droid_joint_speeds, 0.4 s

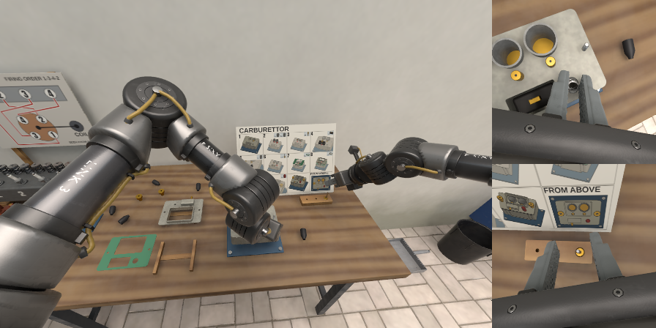R joints 97 40 -117 90 -36 -9 -66, 686 -265 964, 53 24 -81, 42 -91 0, 38. L joints 103 -3 -116 121 -65 -35 8, 465 -13 963, 50 -22 -84, -40 -91 0, 14. Torso joints 769. Base. Camera 133 11 1476, 77 9 -63, 12 -99 0

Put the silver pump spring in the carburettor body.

[0.01, 0.01, 0.00, 0.02, 0.00, -0.01, 0.01, 0.65, 0.03, 0.00, 0.02, 0.03, -0.02, 0.05, 0.04, 1.00, 0.001, 0.000, 0.000, 0.000]
